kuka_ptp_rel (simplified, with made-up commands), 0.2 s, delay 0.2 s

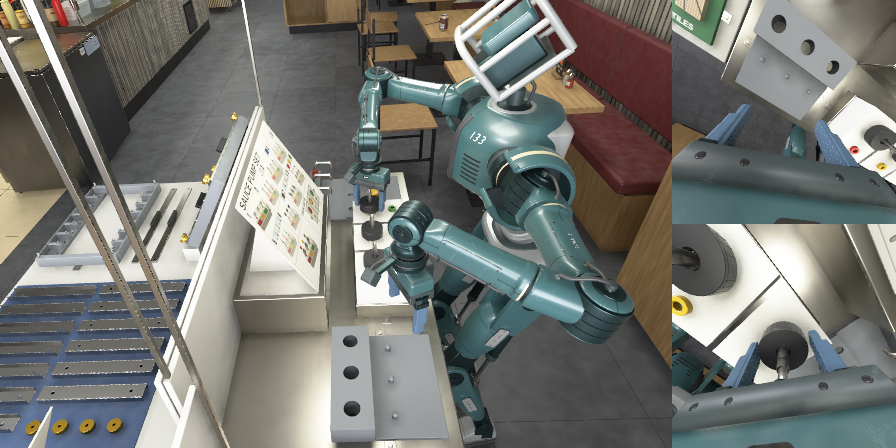R joints 97 31 -100 117 92 -81 23, 367 -80 156, 0 0 -100, 89 -46 0, 67. L joints 112 91 -96 121 -82 104 -129, 323 411 250, 0 1 -100, 35 -94 -1, 90. Torso joints 424. Base. Camera 418 992 913, 4 -79 -61, -100 0 -6

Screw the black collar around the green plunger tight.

R: PTP_REL {A1 -0.16, A2 -0.01, A3 0.24, A4 -0.07, A5 0.03, A6 -0.23, A7 -23.62}
L: PTP_REL {A1 0.03, A2 -0.01, A3 0.03, A4 -0.01, A5 0.03, A6 0.05, A7 0.01}
